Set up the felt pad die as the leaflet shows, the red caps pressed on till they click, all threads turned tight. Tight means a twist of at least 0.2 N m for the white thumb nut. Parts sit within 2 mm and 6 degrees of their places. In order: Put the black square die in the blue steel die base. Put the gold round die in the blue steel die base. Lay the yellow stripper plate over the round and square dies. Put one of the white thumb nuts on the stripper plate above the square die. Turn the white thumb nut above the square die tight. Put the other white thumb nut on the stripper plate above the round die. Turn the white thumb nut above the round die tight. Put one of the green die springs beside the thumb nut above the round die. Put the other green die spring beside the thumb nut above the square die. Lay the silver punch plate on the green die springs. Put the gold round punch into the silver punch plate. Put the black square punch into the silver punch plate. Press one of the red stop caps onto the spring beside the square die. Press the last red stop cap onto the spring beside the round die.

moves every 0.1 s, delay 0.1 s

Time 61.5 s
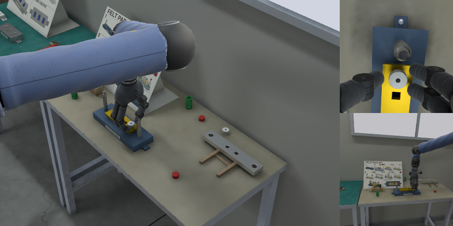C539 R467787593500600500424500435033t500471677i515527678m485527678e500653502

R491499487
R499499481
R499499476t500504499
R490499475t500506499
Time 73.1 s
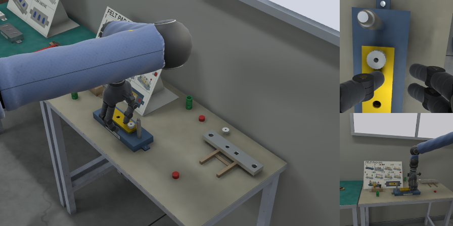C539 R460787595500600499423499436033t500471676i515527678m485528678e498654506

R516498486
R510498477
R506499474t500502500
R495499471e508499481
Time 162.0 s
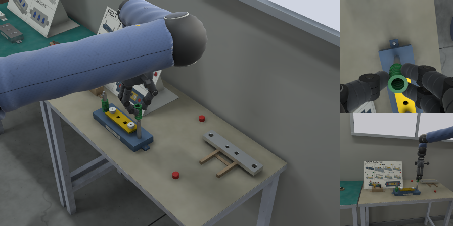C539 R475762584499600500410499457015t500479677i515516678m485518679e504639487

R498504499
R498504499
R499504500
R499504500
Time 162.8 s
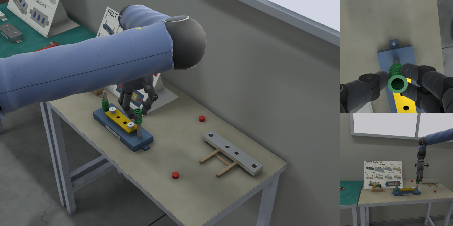C539 R475767584499600500410499457015t500479677i515515678m485518679e504642488

R498500500
R498512500
R498526500501500500500e500513504
R498534499
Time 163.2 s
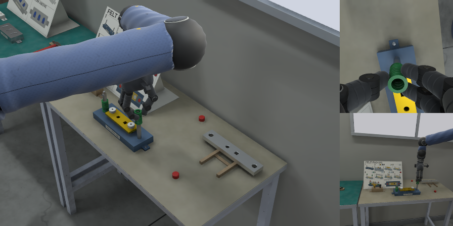C539 R475771584499600500410499457015t500479677i515515678m485518679e504644489

R499533500
R499527500
R498519500
R498509500
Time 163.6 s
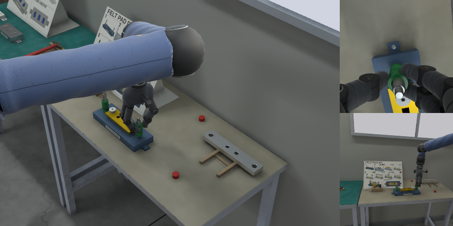C539 R475784584499600500410499457014t500479677i515516678m485518679e504651491

hold
hold
hold
Rt500506498i500496499m500494498
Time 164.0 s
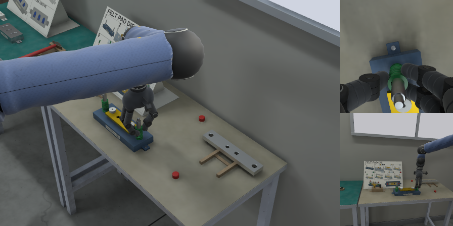C539 R475786584499600501410499457016t500478677i515516678m485518679e504651491

R498500500t500499500i500499500m500499500
R498499500t500498500i500501500m500502500
R499496500t500498500i500503500m500503500
R499484500t500497500i500504500m500504500
R501469499t500493500i500510500m500509500e502484493
R509459494500499500500t500485500i500517500m500516500
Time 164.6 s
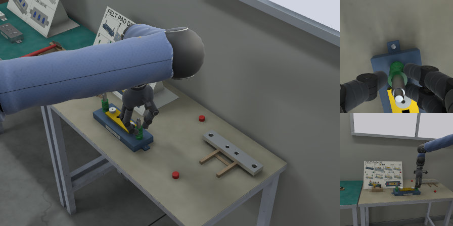C539 R475780584499600501410500457025t500474677i515521678m485522679e504648490

R520459488499497500500t500483500i500521500m500518500
R534474482499496500500t500488500i500514500
R544490478499495500500m500507499
R549503476499495500500e507501472
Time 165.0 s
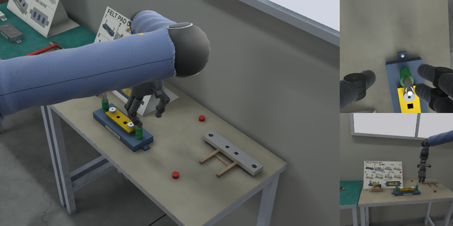C539 R488769577499600501412499452059t500458677i515540678m485540679e507643479

R550506479500496500500e505501477
R550506483500496499500
R551506486500496499500
R552506489500496499500
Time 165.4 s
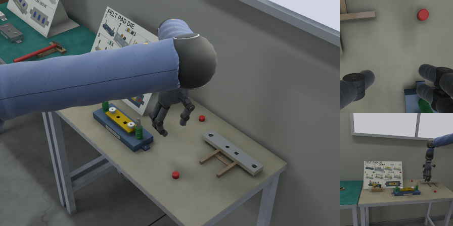C539 R510773570499600500415499447060t500458677i515540678m485541678e509644470

R552506492500496499500e500503501
R553505495500496499500
R553505497500496498500
R553507498500496498500
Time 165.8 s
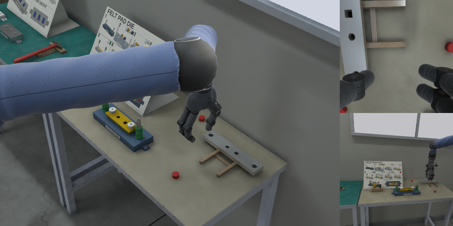C539 R533776567499600500419499442060t500458677i515540678m485541678e509645471

R551509498501495499500
R546513498501496499500
R539516498500497498500e497522520
R524518500500497498500
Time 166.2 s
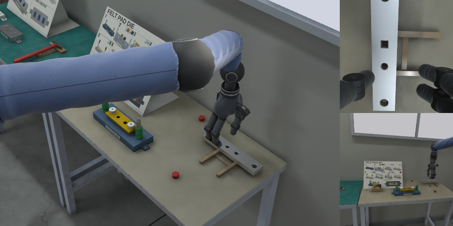C539 R553782567499600500422499437060t500458677i515540678m485541678e508650477

R511518500
R503511500
hold
hold
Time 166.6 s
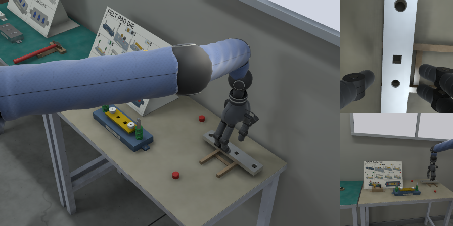C539 R557788567499600500423500436060t500458677i515540678m485541678e507654480

hold
hold
hold
R499510499t500503499i500498499m500499500
R499520499t500506499i500496499m500496500
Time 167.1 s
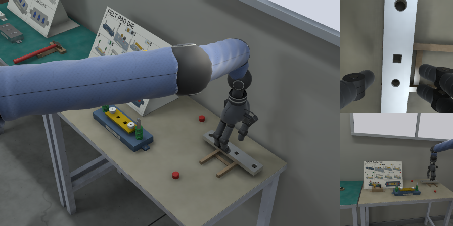C539 R557788567500600500423500436060t500458677i515540678m485541678e507655480

R499523499t500502500i500499500m500499500
R499517499t500504500i500497500m500496500
R499508498t500498500i500501500m500500501
R498501499501499499500m500501500
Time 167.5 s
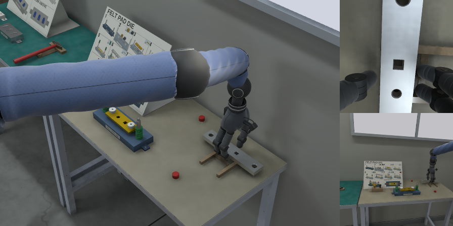C539 R557797566500600500423499436053t500462676i515538678m485538678e506659482

Ri500501500m500501500
hold
hold
hold
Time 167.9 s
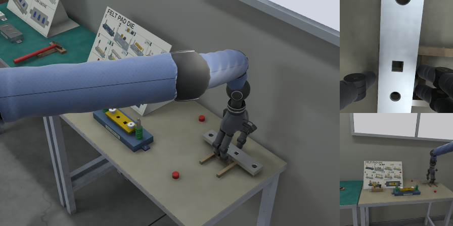C539 R557797567500600501424501435056t500460676i515538678m485539678e507659482

Rt500505500i500496500m500495500
hold
R499497499i500496500m500495500
Rt500505500i500496500m500495500
Rt500505500i500496500m500499499
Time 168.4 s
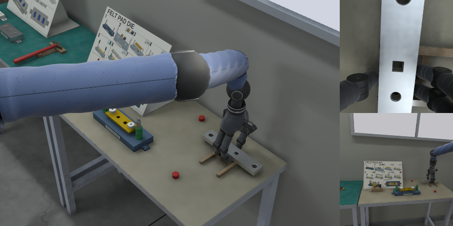C539 R557797567500600501424501435047t500464676i515535678m485534678e507659481

Rt500501500i500501500
Rt500507498i500495499m500493498
Rt500515495i500488497m500486497
Rt500521493i500483496m500481496
hold
Ri500484496
Rt500521494
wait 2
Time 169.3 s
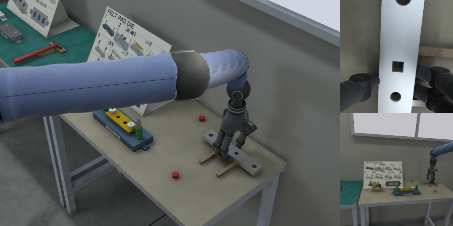C539 R557797567500600501424501435042t500468676i515533678m485532678e507659482

hold
hold
R498497499
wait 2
R499497499
hold
R498495499
R494484501
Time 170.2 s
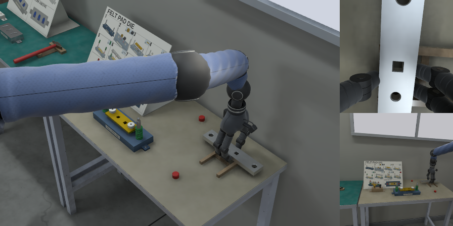C539 R557797566500600501424501435042t500468676i515533678m485532678e507659481

R488472504
R473466511
R459468516
R451473520
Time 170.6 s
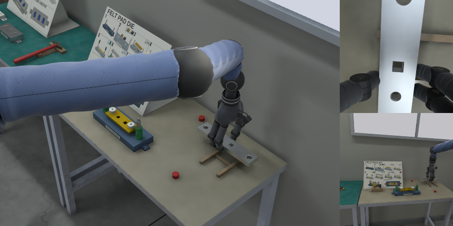C539 R547786570501600501424501435042t500468676i515533678m485532678e508653478

R449478521
R447482521
R447483522
R447484521e494490520
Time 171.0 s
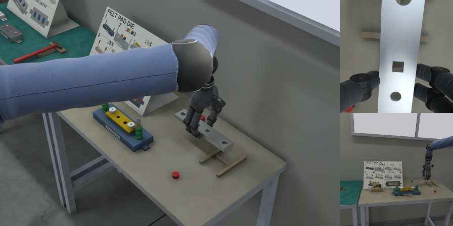C539 R526779580501600501424501435042t500468676i515533678m485532678e507650480

R447483520
R446482520
R446483519
R446483519
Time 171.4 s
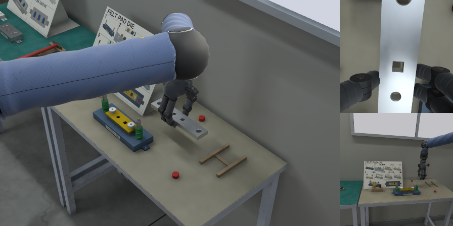C539 R504773588501600501424501436042t500468676i515533678m485532678e505647487

R447482518e492494523
R446482518e491494525
R446481517e490494526
R445483516e489496527
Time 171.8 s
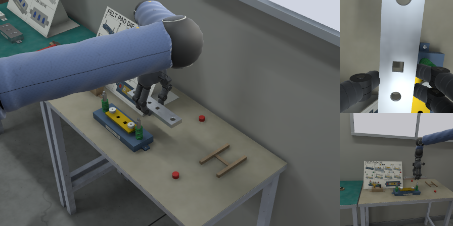C539 R482766596501600501424501435042t500468676i515533678m485532678e502643496

R446485515e488498528
R449490515e486492530
R455497513e484487531
R469507508e488496523
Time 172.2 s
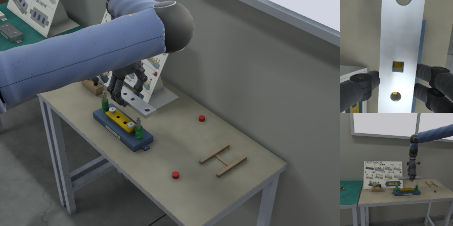C539 R461764603501600501424501435042t500468676i515533678m485532678e496639508

R483513504e494507513
R495510500e498508505
R499502499
hold
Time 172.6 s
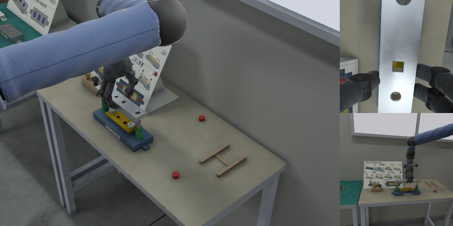C539 R457768604500600500424500435042t500468676i515533678m485532678e495641511

hold
R498497500
R498500500500500501500
R498502500
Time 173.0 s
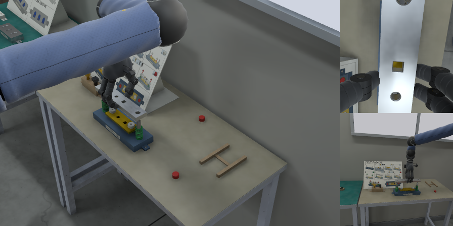C539 R457768604500600501424500435042t500468676i515533678m485532678e495641511

R498502500501500501500
R498502500
R499502499
R499502499
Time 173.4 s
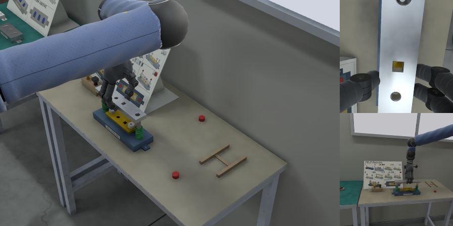C539 R457771604499600501424500435042t500468676i515533678m485532678e495642511

R498502499
R498503499
R499503499
R499503500
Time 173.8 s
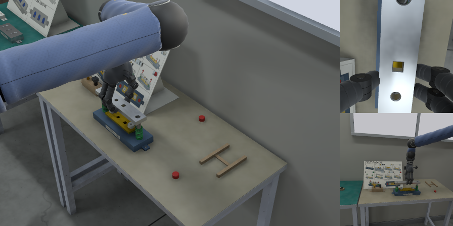C539 R457773604499600501424500435042t500468676i515533678m485532678e495644511

R499502500
R498503500
R498496500
hold
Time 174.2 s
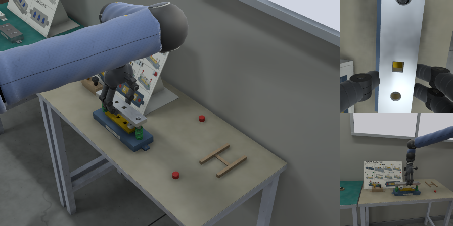C539 R457775604499600501424500435042t500468676i515533678m485532678e495645511

hold
hold
hold
hold
R498494500
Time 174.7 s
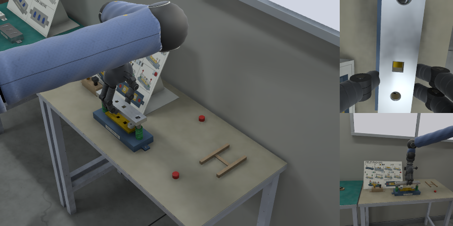C539 R457774604499600501424500435042t500468676i515533678m485532678e495644511

R498493500
R498493500
hold
hold
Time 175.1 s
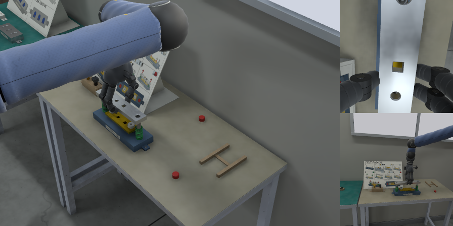C539 R457773604499600501424500435042t500468676i515533678m485532678e495644511

hold
R499498500501500501500
R499500500503499502500
R499502499503499502500
R498502499502500502500
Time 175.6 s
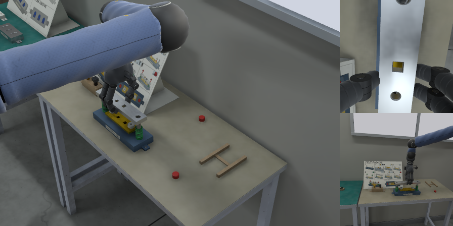C539 R457774604497600503424500435042t500468676i515533678m485532678e496645509

R498502500
R498503500
R498503500
R498503500
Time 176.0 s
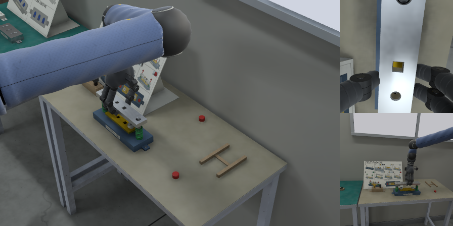C539 R457776604496600504424500435042t500468676i515533678m485532678e497647508

R498503500
R498503500
R498503500
R498503500
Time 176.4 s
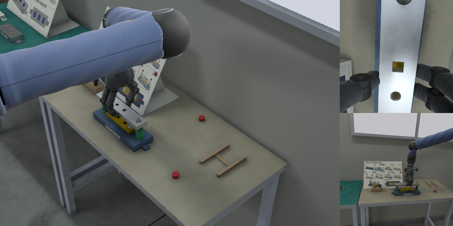C539 R457778604496600504424500435042t500468676i515533678m485532678e497648509

R498503500
R498503500
R498501500
R498499500
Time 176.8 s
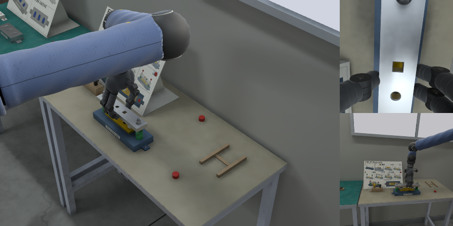C539 R457781604496600504424500435042t500468676i515533678m485532678e497649509

hold
hold
R499497499
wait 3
R498499500t500513496i500490497m500489497
Rt500502500i500498500m500498500
Rt500499500i500501500m500501500
Rt500498500i500502500m500502500
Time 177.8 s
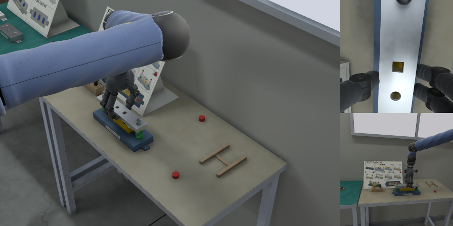C539 R457781604496600504424500435046t500465677i515534678m485534679e497649509

Rt500497500i500503500m500503500
Rt500495500i500505500m500506500
R499498499t500495500m500504499
Ri500502500
hold
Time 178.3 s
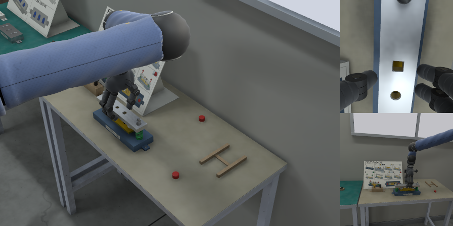C539 R457781604496600504424500435056t500460677i515539678m485539678e497649509

hold
R499498499
R498495500
R498490500
R498483500
R499482500
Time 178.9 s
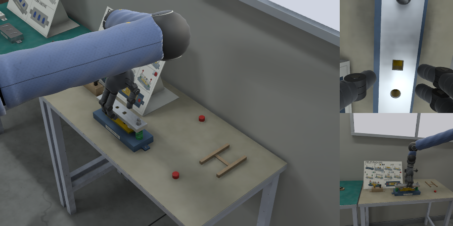C539 R457778604496600504424500435056t500460677i515539678m485539678e497648508

R499488500
hold
hold
hold
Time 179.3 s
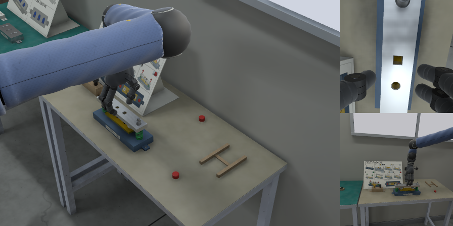C539 R457775604496600504424500435056t500460677i515539678m485539678e497647508

R498498499
R496494502t500507500i500494500m500494500
R493485509500500499500t500512500i500488500m500488500
R487480520t500507500i500493500m500493500e488490522
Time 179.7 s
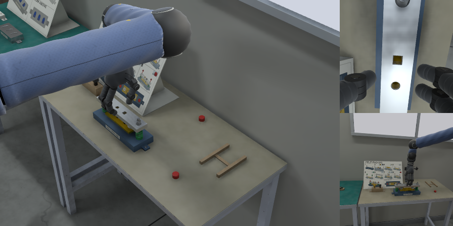C539 R457774605496600504424500435050t500463677i515536678m485536678e496646509

R479482533t500505499i500496500m500496500e481491534
R474488542499500499500t500502500i500499500m500499500
R471495545t500504499i500497499m500497499
R472496546t500510497i500492498m500492498
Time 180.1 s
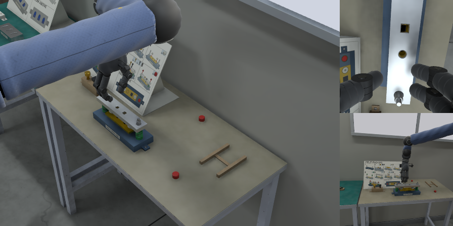C539 R448768619497600503424500435036t500471676i515529678m485530678e487643525

R472498545500500499500t500499500i500501500m500501500
R472498545500500498500t500504500i500497500m500497500
R472498545t500496502i500501501m500501501e461503544
R472498546500500498500t500501500m500499500e458502543
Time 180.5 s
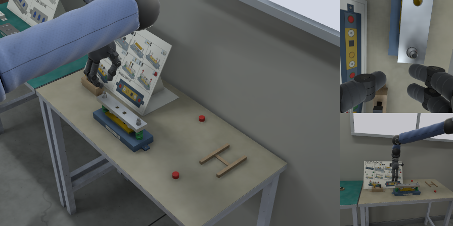C539 R437768638498600502424499435028t500475676i515526677m485526677e472644544

R473499547t500497501i500501501m500501501
R473500546
R474498547500501499500
R475503544500501498500
